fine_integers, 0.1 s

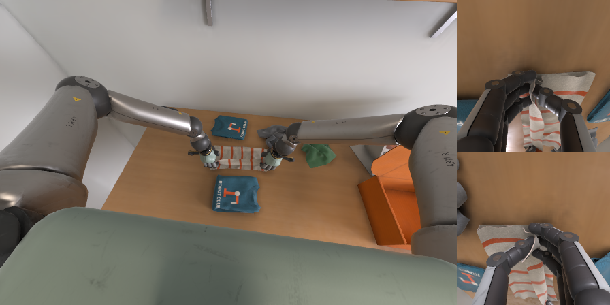R 536 -137 848, 17 13 -98, -99 -1 -17, 0, tips 0 -4 143, 23 1 145, 0 11 148, -23 1 145. L 513 142 848, 17 -12 -98, 99 1 17, 0, tips 0 5 143, 23 -5 145, 0 -11 147, -23 -5 145. Base. Head 7 57. Camera 125 9 1567, 53 7 -84, 13 -99 0
53622,-13699,84767,-20928,20539,-410,0,0,-383,14309,2303,116,14494,0,1128,14786,-2303,149,14508,51314,14248,84813,20805,20706,531,0,0,455,14257,2303,-481,14474,0,-1142,14673,-2303,-509,14450,0,0,0,1288,9992

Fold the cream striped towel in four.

53777,-13691,85029,-20925,20543,-410,0,0,129,14102,2303,152,14498,0,180,14429,-2303,179,14509,51419,14245,85070,20809,20704,533,0,0,59,14061,2303,-522,14476,0,-528,14464,-2303,-519,14450,-3,-10,-4,1300,9983
